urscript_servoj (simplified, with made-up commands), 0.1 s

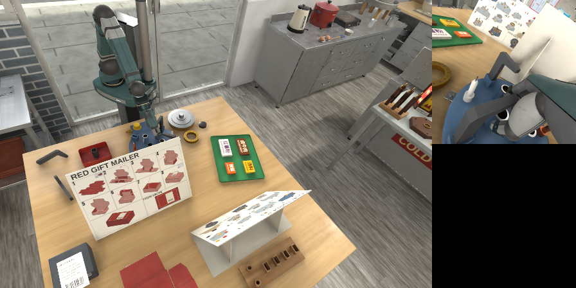R joints -61 13 119 9 18, 296 473 71, -13 14 -98, 69 73 1, 20, tips 15 28 124, 24 62 125, 6 63 125. Torso joints 475. Base. Camera 980 984 1007, -63 -17 -76, -41 90 13
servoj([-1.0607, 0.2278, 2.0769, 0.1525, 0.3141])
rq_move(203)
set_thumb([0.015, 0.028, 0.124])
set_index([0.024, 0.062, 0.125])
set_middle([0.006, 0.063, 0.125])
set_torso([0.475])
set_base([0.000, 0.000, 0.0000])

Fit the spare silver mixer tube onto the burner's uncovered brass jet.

servoj([-1.0607, 0.2390, 2.0820, 0.1364, 0.3150])
rq_move(243)
set_thumb([0.017, 0.040, 0.121])
set_index([0.023, 0.056, 0.123])
set_middle([0.006, 0.057, 0.123])
set_base([0.000, 0.000, 0.0001])
